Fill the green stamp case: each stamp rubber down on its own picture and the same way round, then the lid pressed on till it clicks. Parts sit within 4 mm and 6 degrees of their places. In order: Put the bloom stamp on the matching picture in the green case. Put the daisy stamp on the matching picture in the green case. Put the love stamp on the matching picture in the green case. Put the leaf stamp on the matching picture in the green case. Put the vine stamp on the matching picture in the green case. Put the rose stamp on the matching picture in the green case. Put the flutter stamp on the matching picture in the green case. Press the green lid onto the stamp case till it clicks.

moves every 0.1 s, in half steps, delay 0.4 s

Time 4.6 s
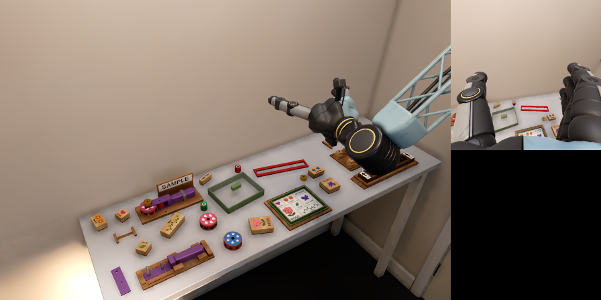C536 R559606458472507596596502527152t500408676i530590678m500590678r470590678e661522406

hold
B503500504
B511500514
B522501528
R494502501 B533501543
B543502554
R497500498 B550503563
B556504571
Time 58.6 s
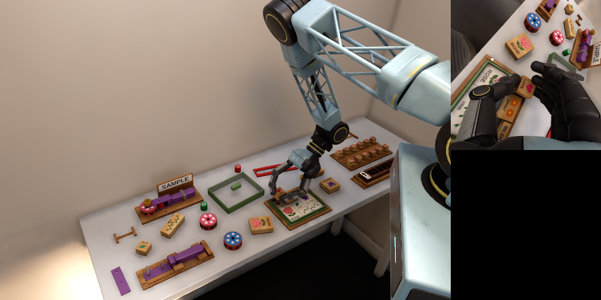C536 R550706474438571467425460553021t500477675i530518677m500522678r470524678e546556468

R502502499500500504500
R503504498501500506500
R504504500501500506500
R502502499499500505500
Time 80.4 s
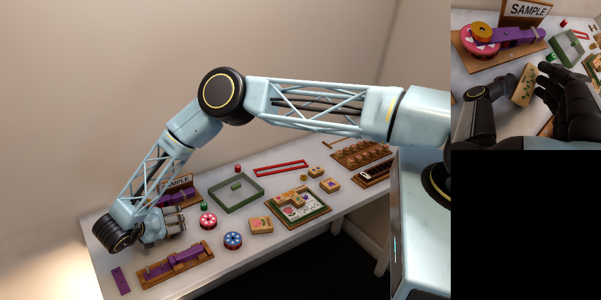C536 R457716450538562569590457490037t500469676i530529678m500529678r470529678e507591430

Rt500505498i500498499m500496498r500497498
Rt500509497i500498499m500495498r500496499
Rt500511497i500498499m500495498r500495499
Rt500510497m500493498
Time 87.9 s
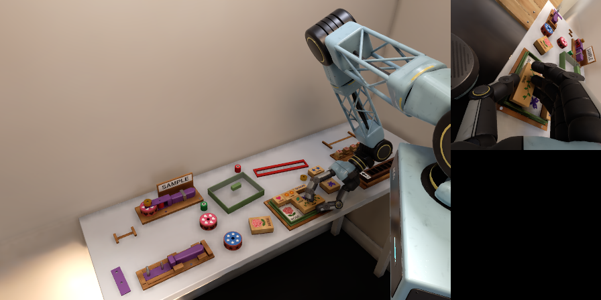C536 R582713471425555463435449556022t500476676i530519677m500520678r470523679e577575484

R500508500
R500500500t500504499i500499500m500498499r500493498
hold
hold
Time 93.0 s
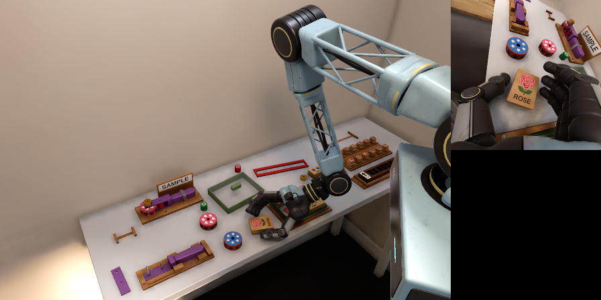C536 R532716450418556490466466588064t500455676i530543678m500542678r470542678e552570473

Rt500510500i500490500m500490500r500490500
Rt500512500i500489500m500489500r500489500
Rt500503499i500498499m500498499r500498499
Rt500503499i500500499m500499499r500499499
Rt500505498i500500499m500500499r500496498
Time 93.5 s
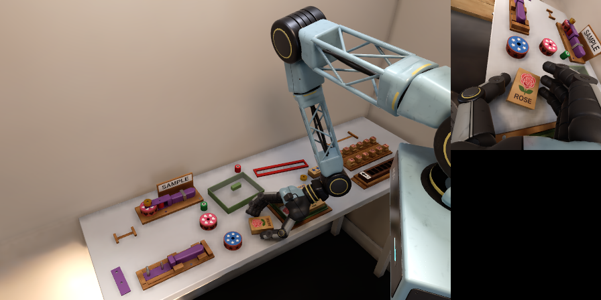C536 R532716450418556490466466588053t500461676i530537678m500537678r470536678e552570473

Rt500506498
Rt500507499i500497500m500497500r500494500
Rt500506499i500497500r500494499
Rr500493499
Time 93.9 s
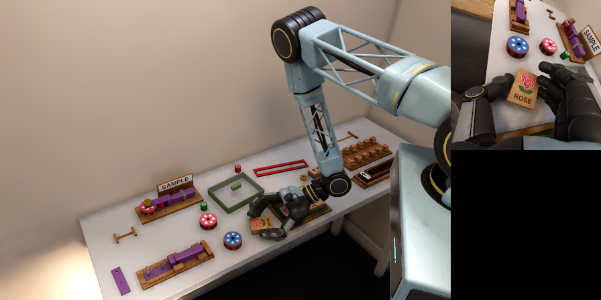C536 R532716450418556490466466588044t500465676i530533677m500532678r470534678e552570473

Rt500506499i500498500m500498500r500491498
Ri500498500
R500496500m500498500
R500478500500504500500
R500456500502512499500
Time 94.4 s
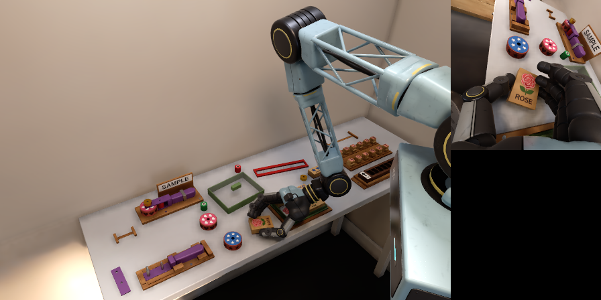C536 R532716450418556490466466588039t500467675i530529677m500529677r470535678e552570473

R506440503502528499500e512450500
R515436505503542501500
R527444510501550502500
R533458518501552502500
R539472524502554499500
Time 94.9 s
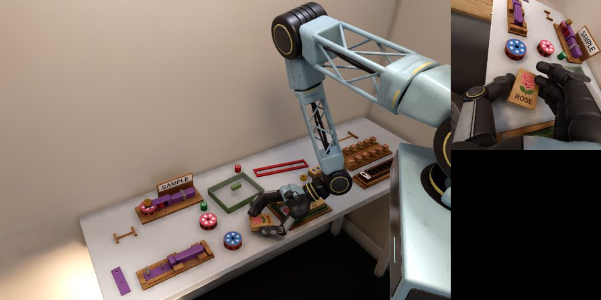C536 R532710450418556495471465589037t500467675i530528677m500527677r470535678e553563473

R542484524502554499500
R541492523502554499500e536522518
R542498524503554501500
R543502526503552501500
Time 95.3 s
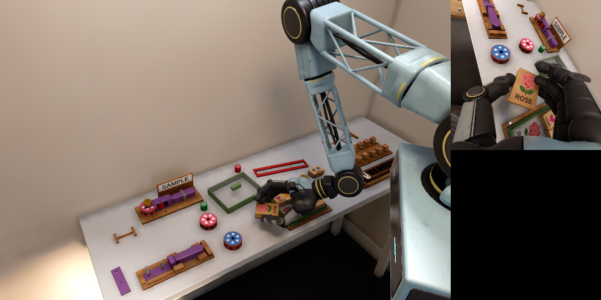C536 R538700454421556524503465594037t500467675i530528677m500527677r470535678e561558476

R544508528502552499500
R543514526502550499500
R537520525502546499500
R526526517502536499500
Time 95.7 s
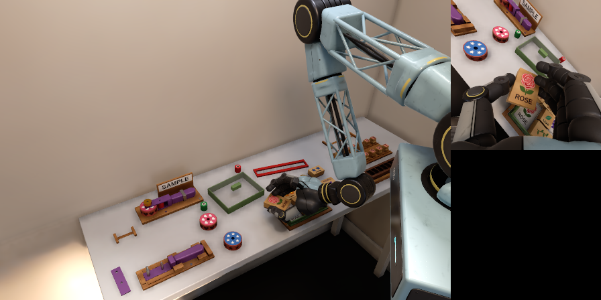C536 R548699460438556554540464584037t500467675i530528677m500527677r470535678e570563480

R513526511500526500500
R505518504500514500500
R501508502500506500500
hold
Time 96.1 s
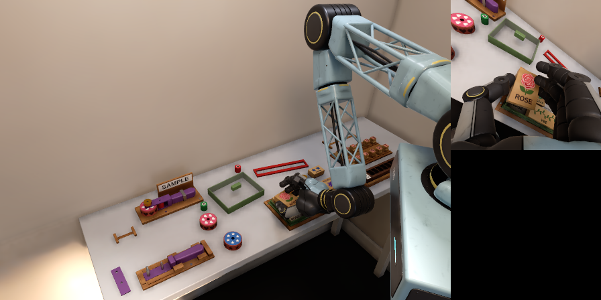C536 R557703465458556571564463567037t500467675i530528677m500527677r470535678e577571483

hold
hold
R501500497
R505502497502498499500
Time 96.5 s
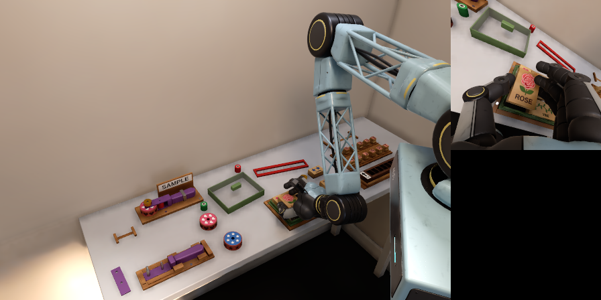C536 R558705466463556574568463563037t500467675i530528677m500527677r470535678e578574484

R507504496504498500500
R507504496504496500500
R504506495
R503508498
R502510499
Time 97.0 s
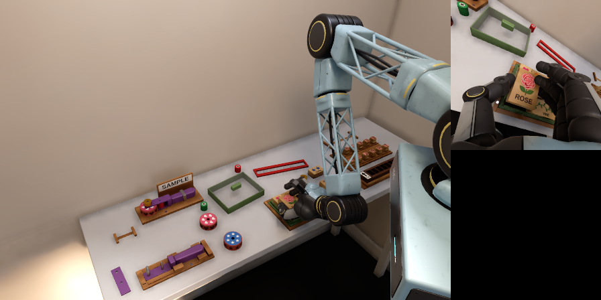C536 R558706466462555574568462563037t500467675i530528677m500527677r470535678e578576484

R502508499
R500508500
R500508500
R501508502
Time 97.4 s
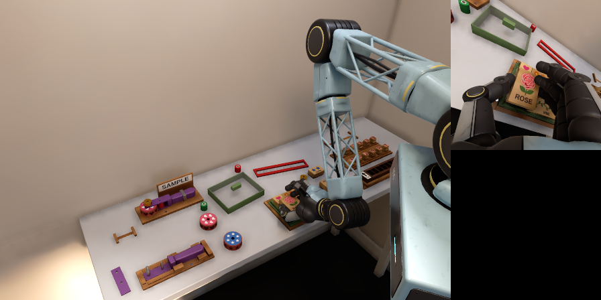C536 R559707465461555574567461563037t500467675i530528677m500527677r470535678e578578484

R501506502
R500502504i500499500r500490498
R502502503
R502502503
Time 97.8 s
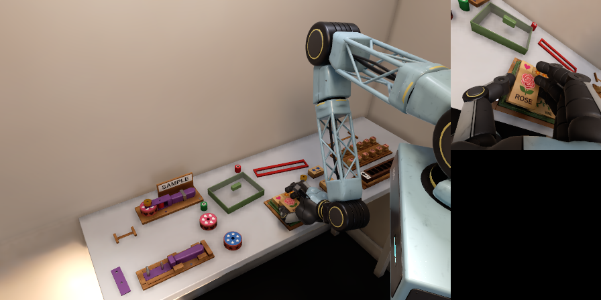C536 R559709465461555574567461563037t500467675i530528677m500527677r470535678e578580484

R501506502
R501508502
R500500500
hold
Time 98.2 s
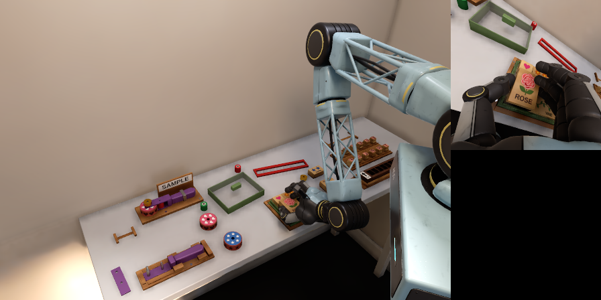C536 R559709466461555574567461563037t500467675i530527677m500527677r470535678e578580484

hold
hold
hold
hold
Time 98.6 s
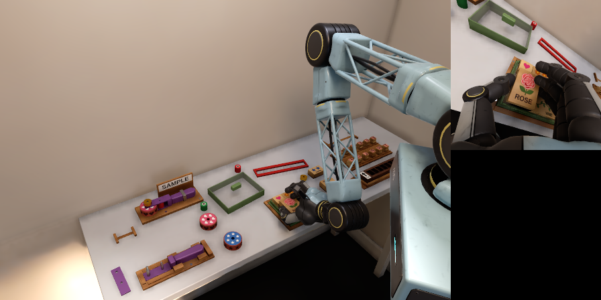C536 R559709466461555574567461563037t500467675i530527677m500527677r470535678e578580484

Rt500505499r500493499
Rt500502500r500497500
Rt500499500r500501500
Ri500501500m500501500
Rt500499500i500502500m500502500r500501500
Rt500499500r500501500
Rt500497500i500503500m500503500r500503500
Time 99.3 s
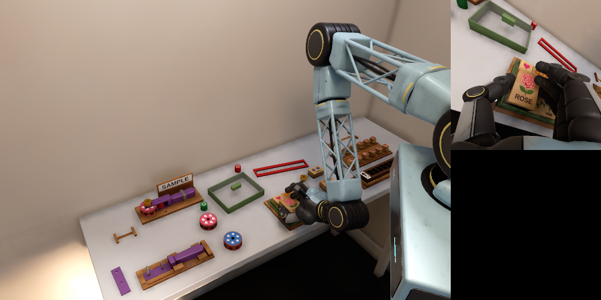C536 R559709466461555574567461563038t500466676i530527677m500527677r470535679e578580484

Rt500494500i500509500m500508500r500506500
Rt500494500i500510501m500510501
Rr500502500
hold
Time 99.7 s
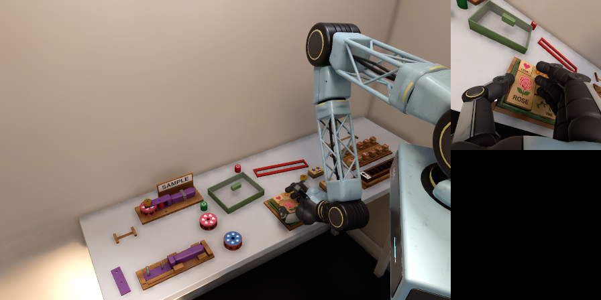C536 R559710466461555574567461563041t500465676i530529677m500529677r470537678e578580484

Ri500502500m500502500r500498500
hold
hold
R500476500
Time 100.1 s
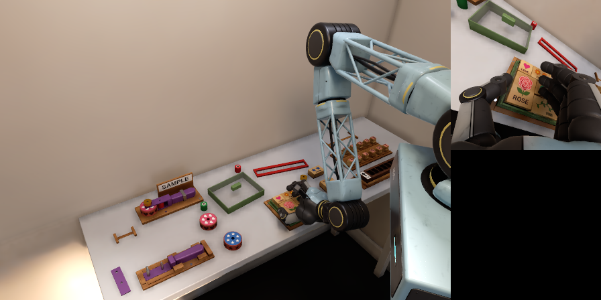C536 R559710466461555574567461563056t500459676i530538678m500539678r470541678e578580484

R504454502t500498500i500502500m500501500r500501500
R519446517489506497500t500495500i500505500m500505500r500505500
R539458531479512491500t500492500i500508500m500508500r500508500
R550464543471516489500t500493500
R558476545467516487500
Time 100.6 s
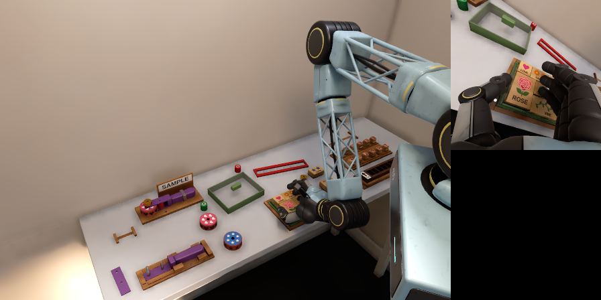C536 R560704466462555574567461564058t500458676i530540678m500540678r470540679e578576484

R562484547464518486500
R564492551462518487500
R562494552460520486500
R561496550458520487500
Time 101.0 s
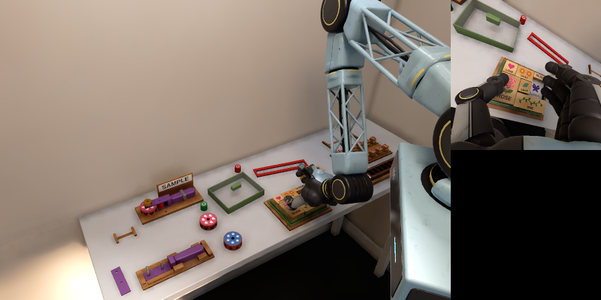C536 R569698473472569567571468563072t500452676i530547678m500547678r470547679e588550483

R561496550458520487500
R563498549459520489500
R565502553459520489500
R565508553460520491500
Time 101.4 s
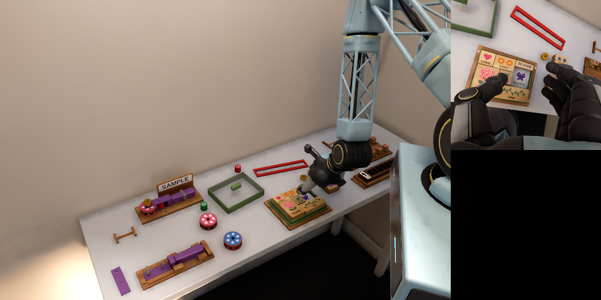C536 R583698484487588546578480560073t500451676i530547678m500547678r470547678e597527477

R564518555460520491500
R565530553461520492500
R548536539467514496500
R529538522477510497500
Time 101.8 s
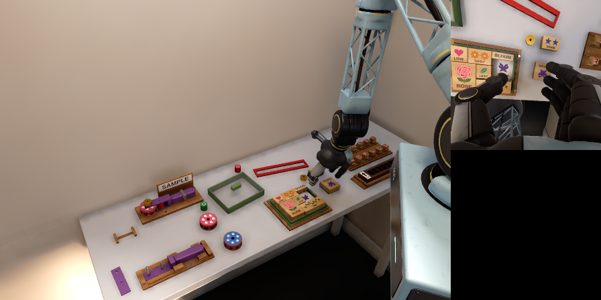C536 R596699493497598522585491552073t500451676i530547678m500547678r470547678e602517473

R511526507
R501510502496502498500
hold
hold
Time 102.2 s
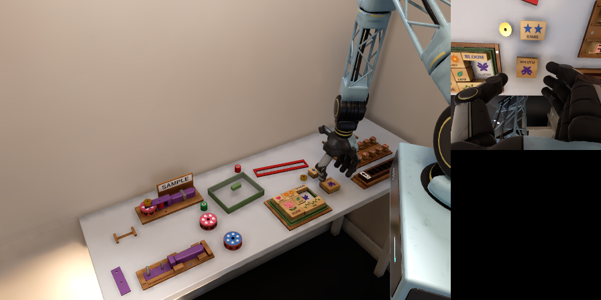C536 R604705500501600503589498546073t500451676i530547678m500547678r470548678e603523476

hold
hold
R496520500t500501500i500499500m500499500r500499500
R492538502500498500500t500504500i500498500m500498500r500498500
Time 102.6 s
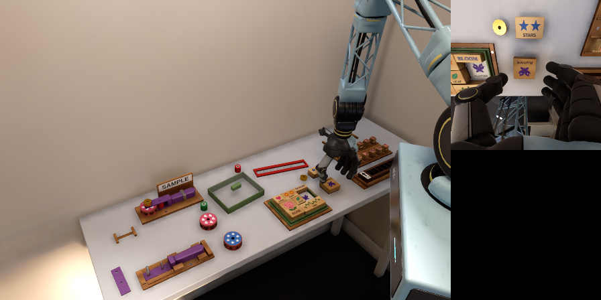C536 R604706500502600501589498545073t500451676i530547678m500547678r470548678e601524477

R492548502500496500500t500501500i500499500
R495542503t500502500i500499500
R499532498t500499500
R499522498
hold
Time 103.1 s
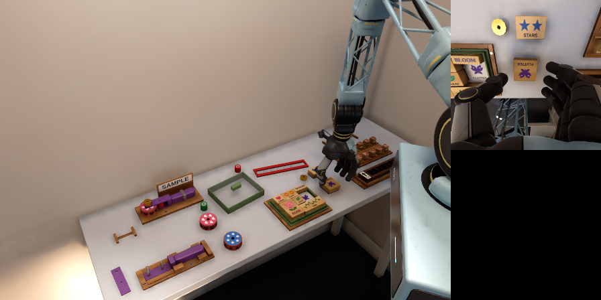C536 R603712500502600501589498546070t500453676i530546678m500546678r470546679e601530479

hold
hold
Rt500503500i500496500m500496500r500496500
Rt500507500i500493500m500493500r500493500
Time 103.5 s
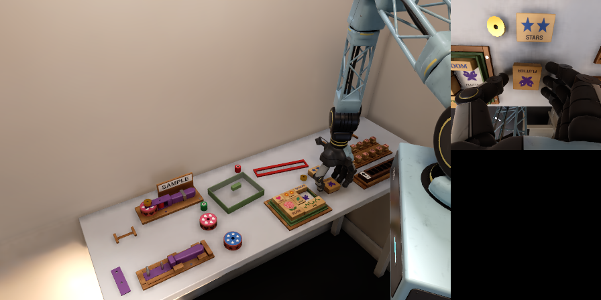C536 R603717501502600501589498546070t500452676i530546678m500546678r470546679e600535481

Rt500510500i500490500m500490500r500490500
Rt500512500i500489500m500489500r500489500
Rt500501500i500499500m500499500r500498500
Rt500504499i500499499m500498499r500498499
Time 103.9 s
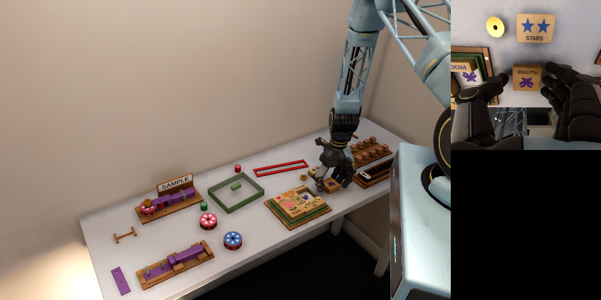C536 R603717500502600501589498546065t500454676i530543678m500543678r470543679e600535481

Rt500507498i500498499m500497499r500498499
Ri500496499m500496499r500496499
R500500500t500508499i500496500m500495499r500496499
hold
hold
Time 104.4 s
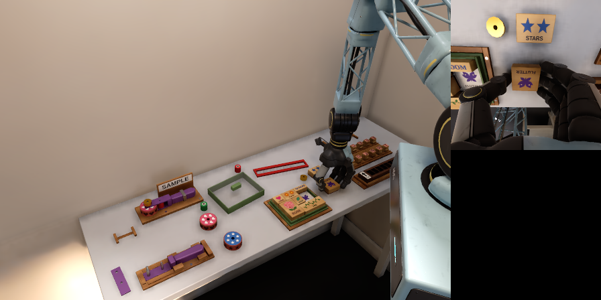C536 R603717500502600501589498546053t500460676i530537678m500537678r470536678e600535481

R500482500500494500500i500496499
R500466500500488500500
R499458498500472500500
R498464497500456500500
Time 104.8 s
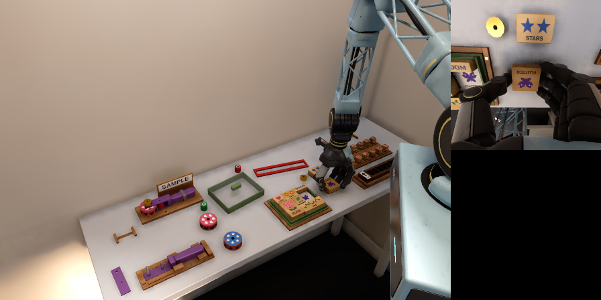C536 R603717501502600501589498546052t500461676i530537678m500536678r470536678e600535481

R496470498500446500500
R495472499500446500500
R492476493498446501500
R489478493498446501500
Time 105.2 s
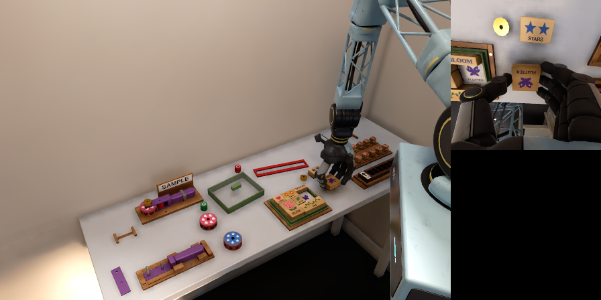C536 R603711500502600501582498558052t500461676i530536678m500536678r470536678e601528478

R489480493498446501500
R488482491500446500500
R485484490500446500500
R484488488500446500500
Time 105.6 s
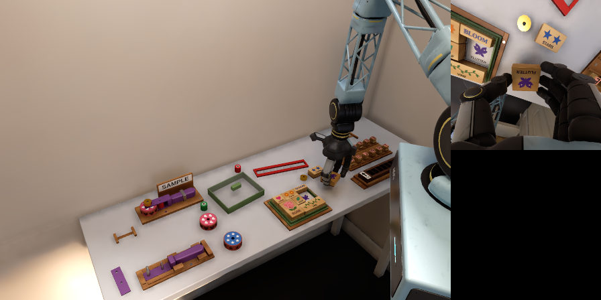C536 R601706499501600502554498584052t500461676i530536678m500536678r470536678e603523476

R483490491499446498500
R484492488497446499500
R482492489498446501500
R484494488500446500500
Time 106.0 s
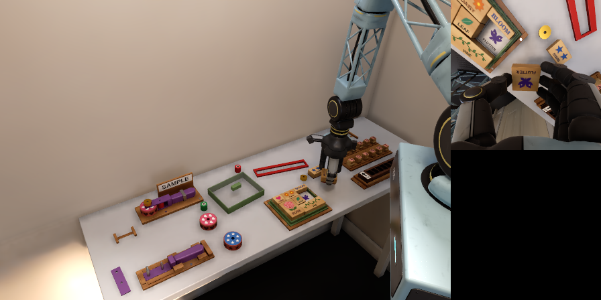C536 R599703498500600502519498598052t500461676i530536678m500536678r470536678e602520475

R484494488500446500500
R481496488500446500500
R482496489500446500500
R482498489500446500500
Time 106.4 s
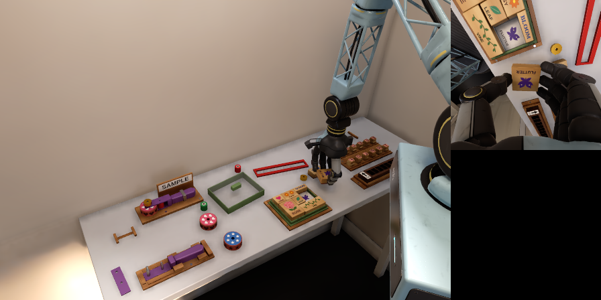C536 R595701496500600502481498598052t500461676i530536678m500536678r470536678e601519474

R481500488498446501500
R481500488498446501500
R484500488500446500500
R483500487500446500500
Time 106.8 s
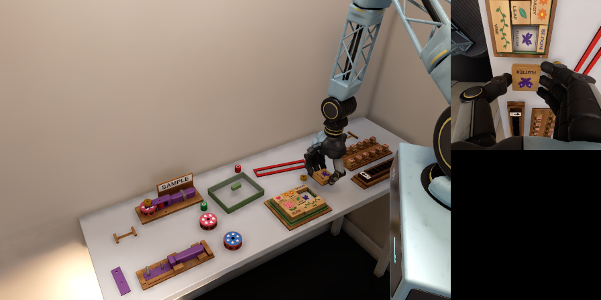C536 R592700493500600502441498581052t500461676i530536678m500536678r470536678e599518473

R480500486500446500500
R481500488500446500500
R482502489500446500500
R481504488500446500500
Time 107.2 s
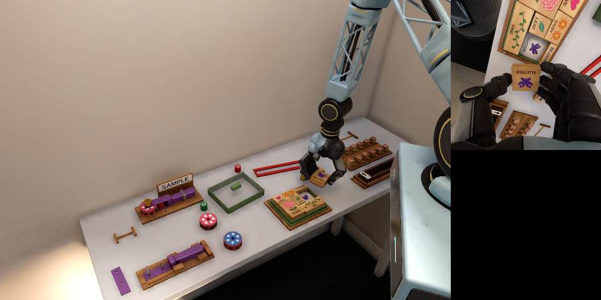C536 R588700491499600501418498557052t500461676i530536678m500536678r470536678e598518473

R480504486500446500500
R480504486500446500500
R480508486500446500500
R481510488500446500500
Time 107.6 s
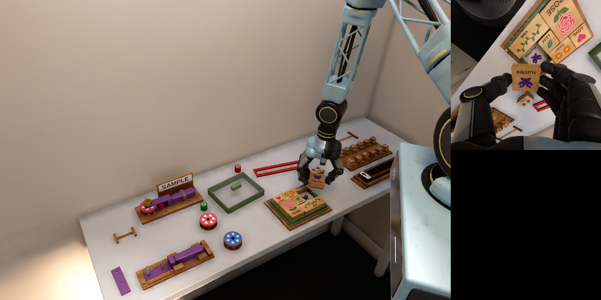C536 R584701488499600501402499517052t500461676i530536678m500536678r470536678e595518473

R484514488500448500500
R485516490500454500500
R492516493500464500500
R496514498500474500500
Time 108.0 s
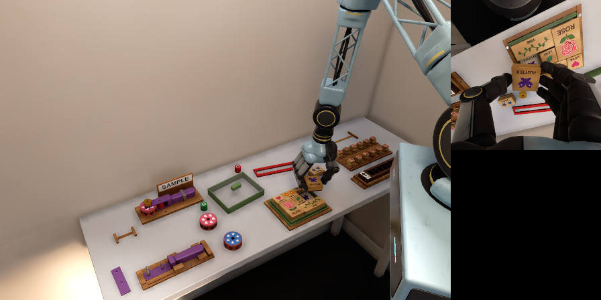C536 R581702486499600501401499484052t500461676i530536678m500536678r470536678e590519473

R500508500500486500500
hold
hold
R500498500500500500500
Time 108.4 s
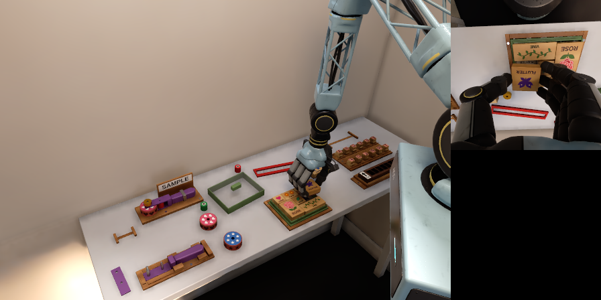C536 R578706484499600500411499454052t500461676i530536678m500536678r470536678e586522473

hold
hold
hold
R499500498
